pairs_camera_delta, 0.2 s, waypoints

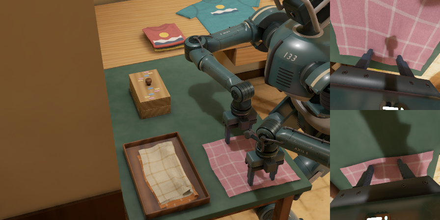R 262 101 1514, 2 78 63, 96 -20 21, 67. L 313 224 1360, 3 77 63, 96 -20 20, 67. Base. Camera 1062, -3 -77 -63

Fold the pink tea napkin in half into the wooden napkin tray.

R: position x=+0 y=+2 z=+2 | L: position x=+0 y=+2 z=+2 | base forward=+0 left=+0 turn_left=+0.0
